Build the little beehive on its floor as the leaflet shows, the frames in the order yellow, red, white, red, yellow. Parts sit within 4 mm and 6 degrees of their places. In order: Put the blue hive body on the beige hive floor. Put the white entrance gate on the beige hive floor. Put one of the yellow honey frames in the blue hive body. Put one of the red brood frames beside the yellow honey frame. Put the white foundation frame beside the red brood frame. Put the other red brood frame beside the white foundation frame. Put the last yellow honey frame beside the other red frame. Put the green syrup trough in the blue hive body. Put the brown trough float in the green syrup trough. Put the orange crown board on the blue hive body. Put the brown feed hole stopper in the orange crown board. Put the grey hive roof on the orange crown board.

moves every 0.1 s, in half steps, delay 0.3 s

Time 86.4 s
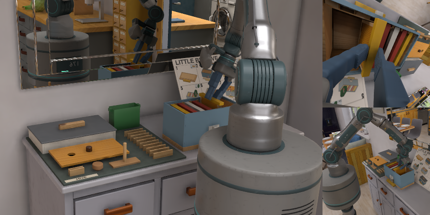C519 R552649697461589475423454455019e575526643

R497498497
hold
R497496497
hold
R499496496
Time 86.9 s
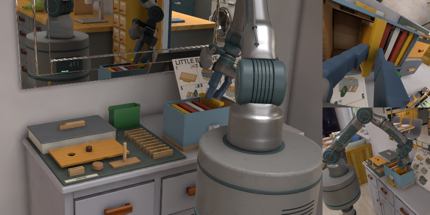C519 R552649697461589475423454455019e575526643

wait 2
R499500498502502499500
R499502496501502498500
R499508496
R499514496
R499518498
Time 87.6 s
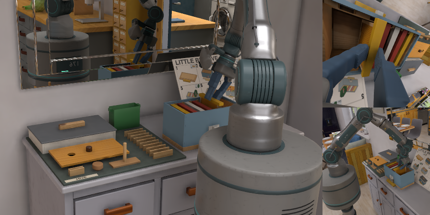C519 R552649697462589476423455456019e575526643

R499518498
R501516498
R501514496
hold
